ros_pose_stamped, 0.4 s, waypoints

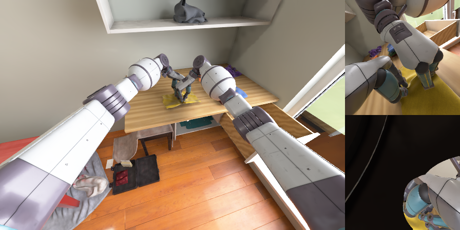R 870 -65 844, -1 2 -100, -27 96 3, 0, tips 20 41 153, 28 58 153, 5 58 153. L 960 -52 844, -3 -4 -100, -25 97 -3, 0, tips 23 -40 152, 31 -59 154, 7 -57 152. Base. Head 0 46. Camera 229 0 1350, 69 0 -72, 0 -100 0
right_pose: {position: {x: 0.8696, y: -0.0646, z: 0.8444}, orientation: {x: 0.136, y: -0.991, z: -0.013, w: 0.004}}
right_gripper: {position: 0.0000}
right_thumb: {thumb_x: 0.0203, thumb_y: 0.0411, thumb_z: 0.1527}
right_index: {index_x: 0.0285, index_y: 0.0578, index_z: 0.1532}
right_middle: {middle_x: 0.0052, middle_y: 0.0581, middle_z: 0.1528}
left_pose: {position: {x: 0.9601, y: -0.0517, z: 0.8444}, orientation: {x: 0.127, y: -0.992, z: 0.020, w: 0.018}}
left_gripper: {position: 0.0000}
left_thumb: {thumb_x: 0.0231, thumb_y: -0.0402, thumb_z: 0.1523}
left_index: {index_x: 0.0314, index_y: -0.0586, index_z: 0.1536}
left_middle: {middle_x: 0.0074, middle_y: -0.0567, middle_z: 0.1523}
base: {forward: 0.0000, left: 0.0000, turn_left: 0.000}
head: {pan: 0.000, tilt: 0.804}

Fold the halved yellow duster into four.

right_pose: {position: {x: 0.8668, y: -0.0641, z: 0.8785}, orientation: {x: 0.135, y: -0.991, z: -0.014, w: 0.005}}
right_thumb: {thumb_x: 0.0242, thumb_y: 0.0708, thumb_z: 0.1416}
right_index: {index_x: 0.0287, index_y: 0.0407, index_z: 0.1456}
right_middle: {middle_x: 0.0063, middle_y: 0.0527, middle_z: 0.1491}
left_pose: {position: {x: 0.9574, y: -0.0526, z: 0.8788}, orientation: {x: 0.127, y: -0.992, z: 0.020, w: 0.018}}
left_thumb: {thumb_x: 0.0247, thumb_y: -0.0672, thumb_z: 0.1423}
left_index: {index_x: 0.0283, index_y: -0.0419, index_z: 0.1451}
left_middle: {middle_x: 0.0067, middle_y: -0.0520, middle_z: 0.1498}
base: {forward: -0.0001, left: -0.0002, turn_left: 0.000}
head: {pan: 0.001, tilt: 0.804}
